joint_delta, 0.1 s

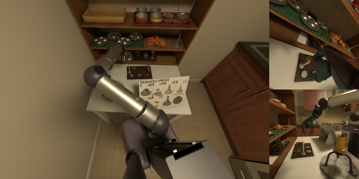R joints -42 65 -67 78 47 40 19, 696 6 232, -1 -1 -100, 78 -63 -1, 40, tips 15 19 125, 23 75 125, 6 74 126, -10 40 66, -21 39 60. Torso joints 724. Base. Camera 8 134 834, 49 -16 -86, -31 -95 0

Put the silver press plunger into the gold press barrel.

R622473637479549397283501t500500500i500500500m500500500r500500500l500500500
